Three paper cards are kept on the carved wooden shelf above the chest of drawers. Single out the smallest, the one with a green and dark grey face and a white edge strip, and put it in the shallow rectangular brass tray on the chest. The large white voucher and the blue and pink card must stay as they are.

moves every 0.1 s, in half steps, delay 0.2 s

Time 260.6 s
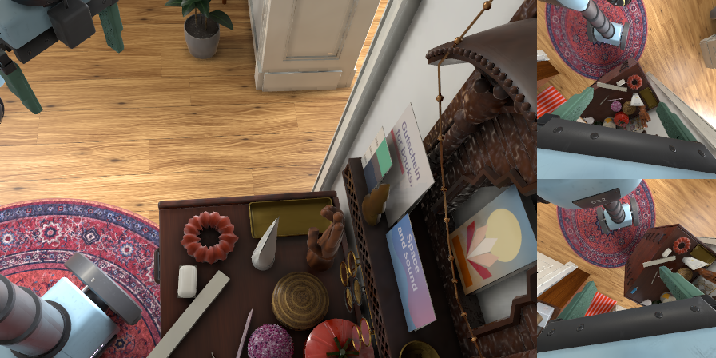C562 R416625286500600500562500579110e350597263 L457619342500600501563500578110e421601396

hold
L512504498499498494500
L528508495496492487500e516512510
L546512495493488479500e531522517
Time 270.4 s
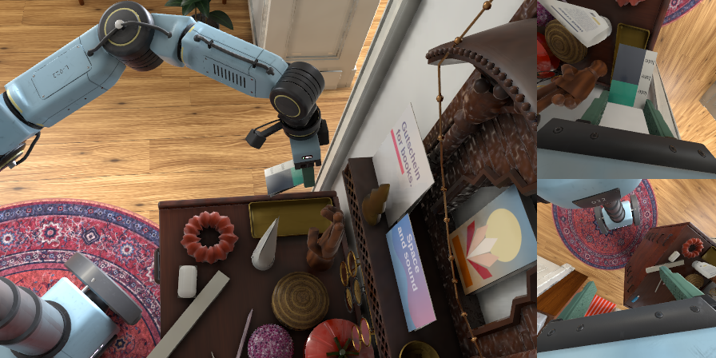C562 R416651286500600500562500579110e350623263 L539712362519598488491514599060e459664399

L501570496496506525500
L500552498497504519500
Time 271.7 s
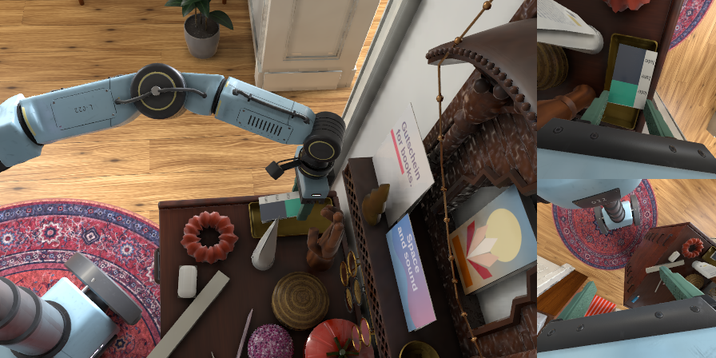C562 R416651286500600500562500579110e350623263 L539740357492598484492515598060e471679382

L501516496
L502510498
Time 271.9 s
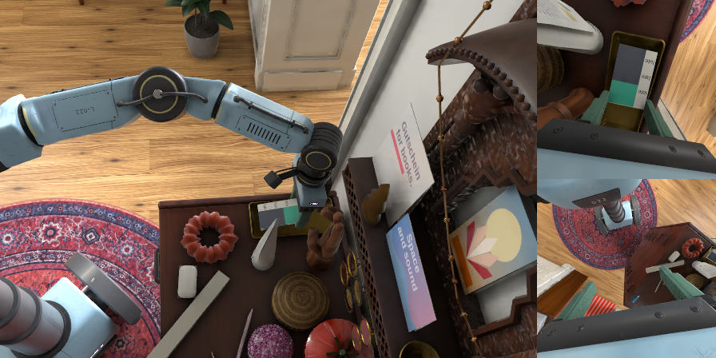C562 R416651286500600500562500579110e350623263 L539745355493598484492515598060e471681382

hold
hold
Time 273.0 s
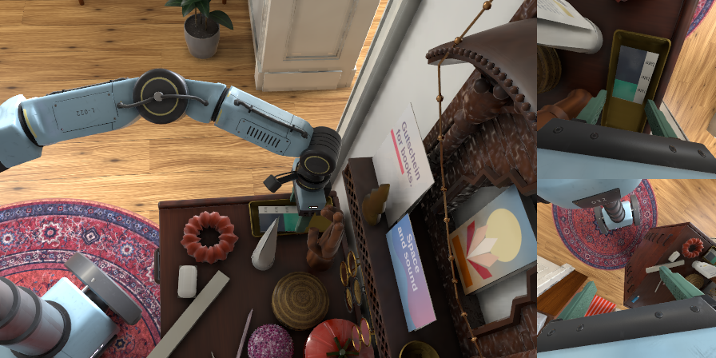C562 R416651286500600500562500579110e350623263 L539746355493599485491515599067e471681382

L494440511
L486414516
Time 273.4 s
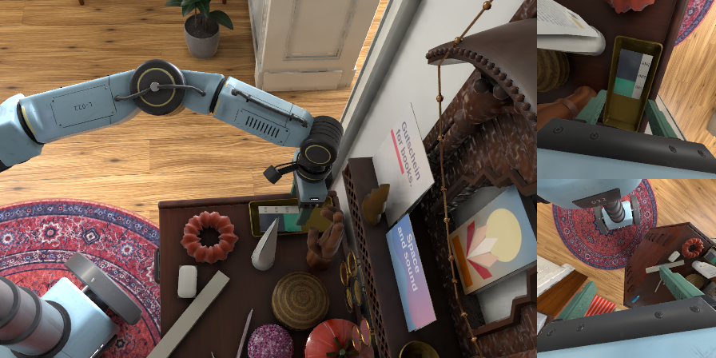C562 R416651286500600500562500579110e350623263 L538737357493598484492516598068e470678384

L469416521
L472436517
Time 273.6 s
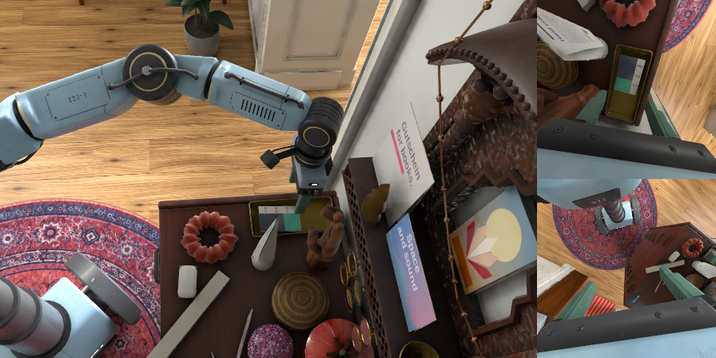C562 R416651286500600500562500579110e350623263 L536726359494598484491516598068e468673387

L481464509
L492486503
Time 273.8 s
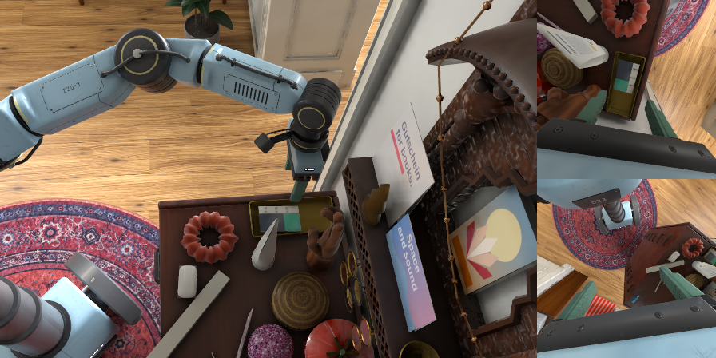C562 R416651286500600500562500579110e350623263 L533718361494598484491516598068e465669391

hold
L502502500
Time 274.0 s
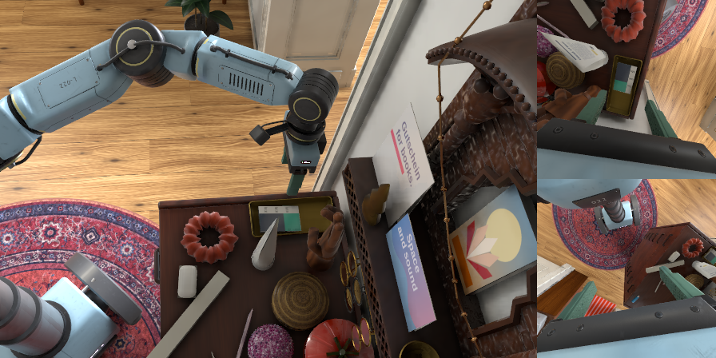C562 R416651286500600500562500579110e350623263 L531715362494598484491516598068e464667393

hold
hold
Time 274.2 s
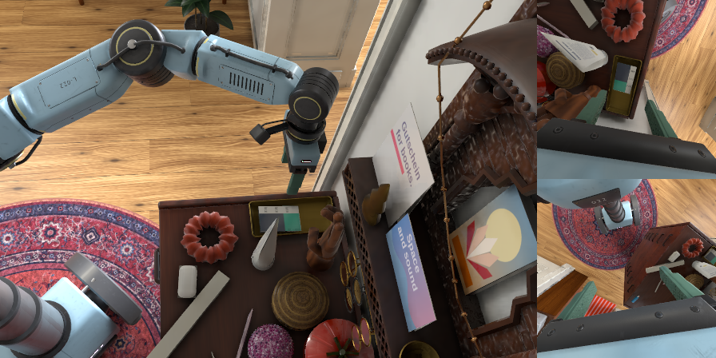C562 R416651286500600500562500579110e350623263 L531715362493598484491516598068e464667393

hold
hold
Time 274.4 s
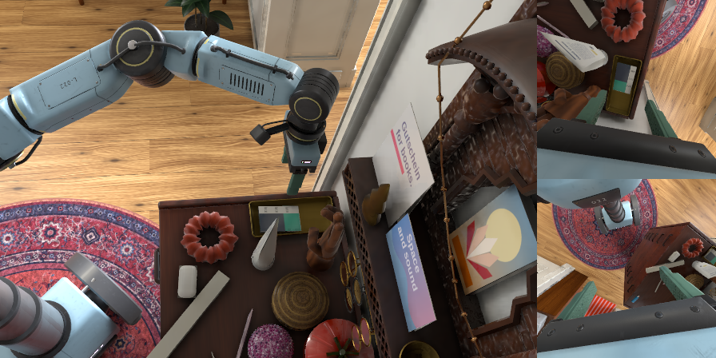C562 R416651286500600500562500579110e350623263 L531715362493598484491516598068e464667393

hold
hold
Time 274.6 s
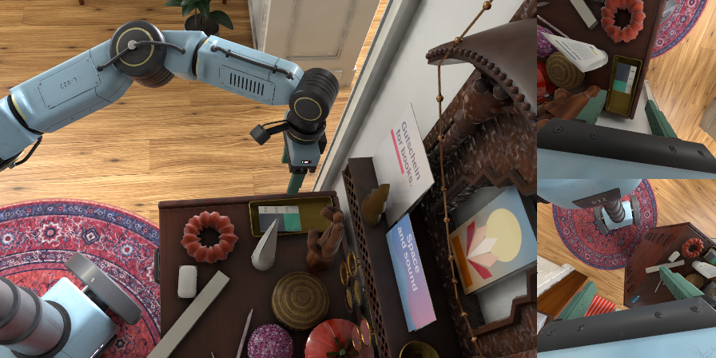C562 R416651286500600500562500579110e350623263 L531715362493598484491516598068e464667393

hold
hold
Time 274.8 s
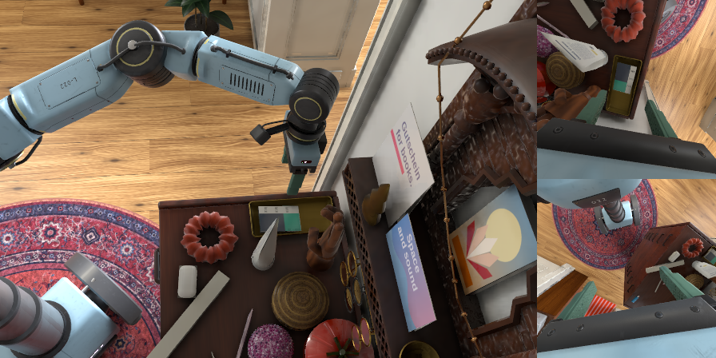C562 R416651286500600500562500579110e350623263 L531715362493598484491516598068e464667393

hold
hold
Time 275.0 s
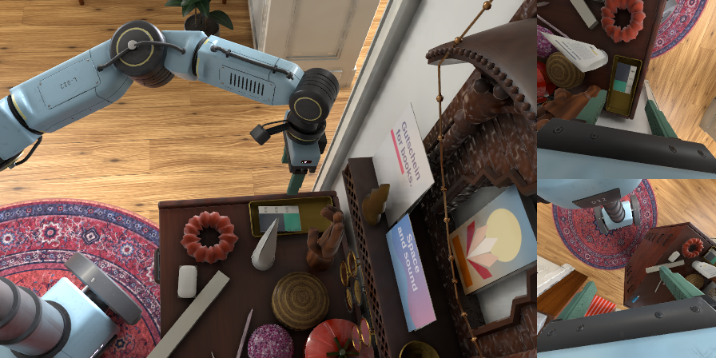C562 R416651286500600500562500579110e350623263 L531715362493598484491516598068e464667393

done
